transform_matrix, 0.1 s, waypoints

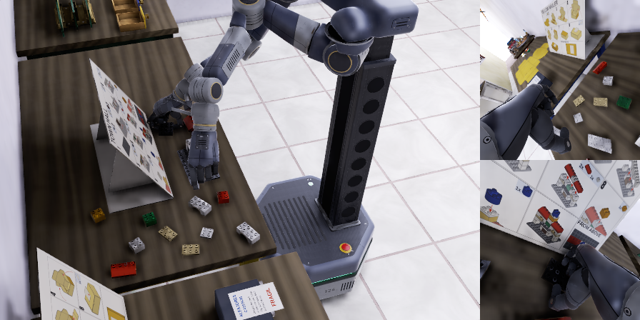R 536 -118 0, 1 0 -100, 96 -26 1, 27, tips 16 18 107, 17 75 108, 6 44 74, -10 40 66, -22 39 59. L 523 320 183, 0 0 -100, -34 -94 0, 34, tips 15 -13 110, 15 -80 111, 6 -44 74, -10 -40 66, -21 -39 59. Base. Camera 732 1346 1243, -22 -69 -69, -96 29 1
right matrix: 0.263 0.965 0.005 0.536 0.965 -0.263 -0.002 -0.118 -0.001 0.006 -1.000 0.000; gripper: 0.027; thumb: 0.016 0.018 0.107; index: 0.017 0.075 0.108; middle: 0.006 0.044 0.074; ring: -0.010 0.040 0.066; little: -0.022 0.039 0.059
left matrix: 0.940 -0.342 0.002 0.523 -0.342 -0.940 -0.001 0.320 0.002 0.000 -1.000 0.183; gripper: 0.034; thumb: 0.015 -0.013 0.110; index: 0.015 -0.080 0.111; middle: 0.006 -0.044 0.074; ring: -0.010 -0.040 0.066; little: -0.021 -0.039 0.059
base: 0.000 0.000 0.000

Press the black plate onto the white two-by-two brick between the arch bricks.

right matrix: 0.264 0.965 0.005 0.536 0.965 -0.264 -0.002 -0.118 -0.001 0.005 -1.000 0.000; gripper: 0.011; thumb: 0.016 0.023 0.106; index: 0.017 0.070 0.107; middle: 0.006 0.044 0.072; ring: -0.010 0.040 0.063; little: -0.021 0.039 0.056
left matrix: 0.940 -0.342 0.004 0.524 -0.342 -0.940 -0.001 0.319 0.004 -0.001 -1.000 0.183; gripper: 0.035; thumb: 0.015 -0.012 0.110; middle: 0.006 -0.044 0.075; ring: -0.010 -0.041 0.066
